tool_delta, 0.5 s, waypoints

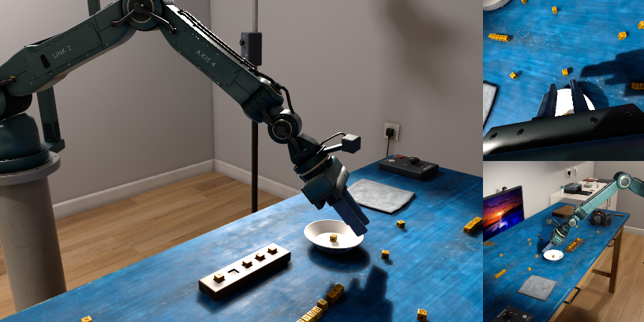R 209 360 682, 61 76 -23, -36 0 -93, 24. Camera 1216, 0 33 94, 100 1 0

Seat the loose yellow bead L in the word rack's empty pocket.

R525506533505503495500
